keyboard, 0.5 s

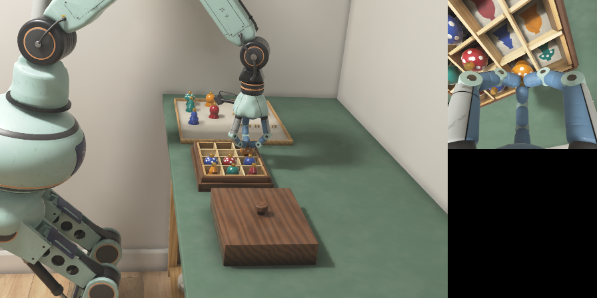R 103 603 1482, 1 100 -1, 79 0 61, 6, tips 0 -12 132, 10 5 132, -9 5 132. Base. Camera 660, 3 38 92, 100 -7 0

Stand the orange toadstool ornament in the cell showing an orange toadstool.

> f9 s1 x1 thumb 0 -7 3 index 8 5 5 middle -8 5 5
